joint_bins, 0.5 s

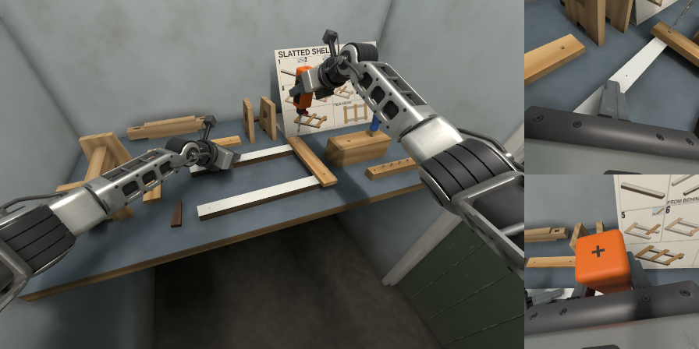R joints 71 17 -39 51 -127 54 -9, 750 -155 207, 74 35 -58, 42 -91 0, 42. L joints 59 20 -66 60 -114 29 -9, 673 42 37, 63 -53 -56, -64 -77 0, 0. Torso joints 377. Base. Camera 122 -5 456, 74 -5 -68, -6 -100 0

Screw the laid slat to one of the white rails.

126 129 128 129 128 126 128 3 128 128 128 128 128 128 128 0 128 128 128 128
